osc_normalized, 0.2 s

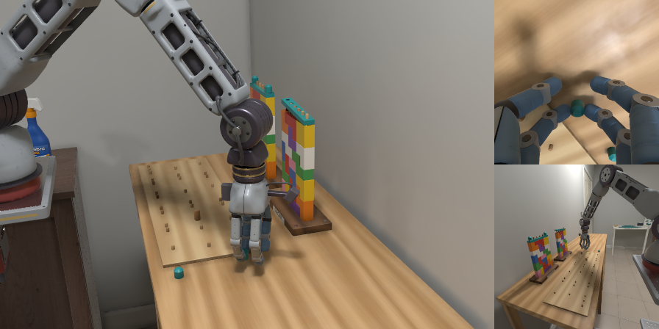R 737 -348 875, 1 0 -100, -50 -86 0, 31, tips 19 -24 147, 18 23 146, -18 15 148, -18 -15 148. Camera 498 -1220 1386, 24 91 -35, 96 -27 -4

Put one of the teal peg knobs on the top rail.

[0.071, 0.057, 0.265, -0.001, -0.001, 0.258, 0.51, 0.000, 0.000, 0.000, 0.000, 0.000, 0.000, 0.000, 0.000, 0.000, 0.000, 0.000, 0.000]
